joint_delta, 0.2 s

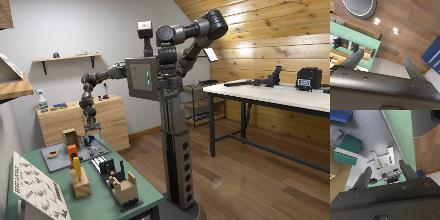R joints 69 67 -113 116 -29 -14 59, 383 -326 917, 18 39 -90, -91 42 0, 77. L joints -4 123 9 120 -75 30 128, 353 513 1282, 0 0 -100, 0 100 0, 110. Torso joints 899. Base. Camera 990 1221 1527, -62 -74 -27, -74 66 -9

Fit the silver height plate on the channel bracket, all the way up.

R482482500473517506486500 L499501501499501500500500 B500500500
